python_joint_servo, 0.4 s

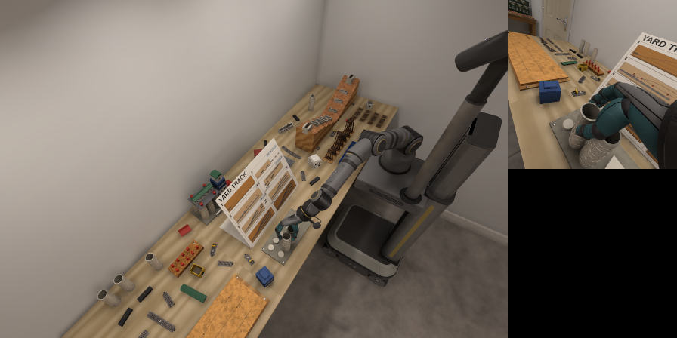R joints -62 59 21 57 -63 28 93, 282 651 107, -14 43 -89, 89 46 8, 39, tips 13 13 105, 18 65 105, 3 65 105. Torso joints 574. Base. Camera 48 1057 1091, 44 -48 -76, -80 -60 -8
arm.servo_j([-1.079, 1.033, 0.372, 0.991, -1.098, 0.492, 1.629])
arm.gripper.move(0.039)
arm.move_thumb(0.013, 0.013, 0.105)
arm.move_index(0.018, 0.065, 0.105)
arm.move_middle(0.003, 0.065, 0.105)
torso.move(0.574)
base.move(0.000, 0.000, 0.000)

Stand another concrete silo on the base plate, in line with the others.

arm.servo_j([-1.077, 1.030, 0.376, 0.990, -1.095, 0.496, 1.624])
arm.gripper.move(0.046)
arm.move_thumb(0.013, 0.010, 0.105)
arm.move_index(0.018, 0.068, 0.105)
arm.move_middle(0.003, 0.068, 0.105)
